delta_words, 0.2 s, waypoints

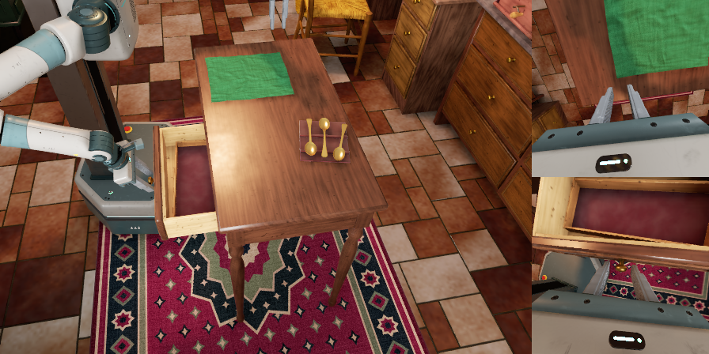R -357 1079 887, 30 91 29, 18 24 -95, 50. L 64 872 1497, 0 100 0, -98 0 -18, 33. Base. Camera 1122, 2 76 64, 100 -2 0

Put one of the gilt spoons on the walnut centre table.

R left 2 up 12 near 2 tipaway 0 L right 1 down 1 tipaway 0 B500500500
